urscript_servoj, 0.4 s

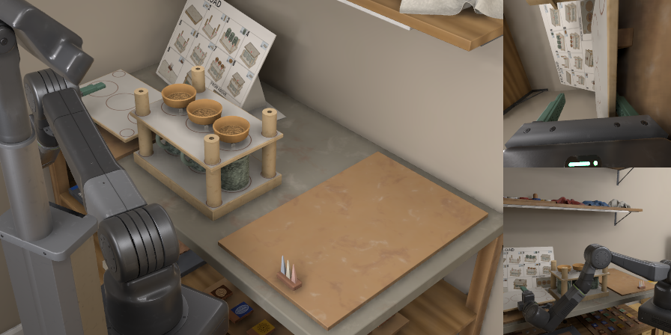R joints -59 83 52 -98 81 46, 616 524 75, 95 -32 -1, -1 0 -100, 85. Torso joints 498. Base. Camera -771 -671 1142, 72 38 -58, 47 -88 1
servoj([-1.0323, 1.4429, 0.9123, -1.7181, 1.4128, 0.7987])
rq_move(58)
set_torso([0.498])
set_base([0.000, 0.000, 0.0000])

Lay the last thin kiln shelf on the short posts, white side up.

servoj([-1.0103, 1.4498, 0.8963, -1.7370, 1.3961, 0.7948])
set_base([0.000, 0.000, 0.0001])
